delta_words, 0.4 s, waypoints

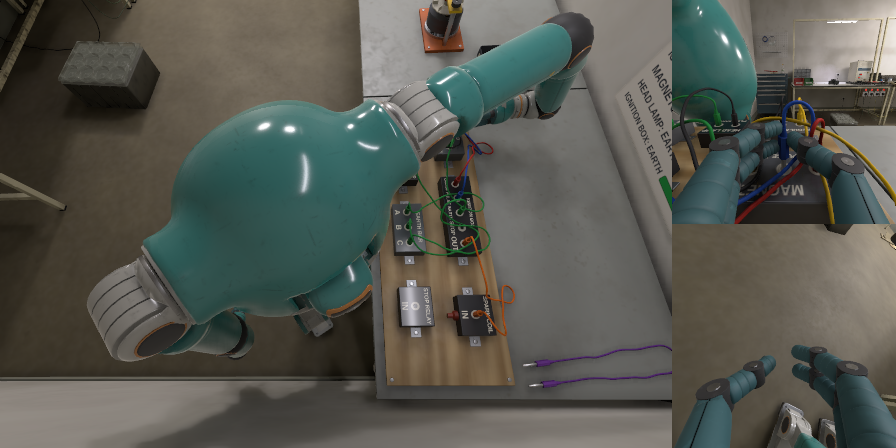R -436 1220 142, -33 74 58, 44 -43 79, 17, tips 0 -18 145, 12 16 146, -12 16 146. L 279 707 592, -100 4 -2, -1 6 100, 4, tips 0 11 145, 12 -10 147, -12 -11 147. Base. Camera 1580, -5 93 36, 100 5 0

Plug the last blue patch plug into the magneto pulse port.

R right 0 open 1t500500500i500500501m500500501 L right 1 down 4 near 2 tipaway 0 close 4t500472483i500522488m500524488 B500500500
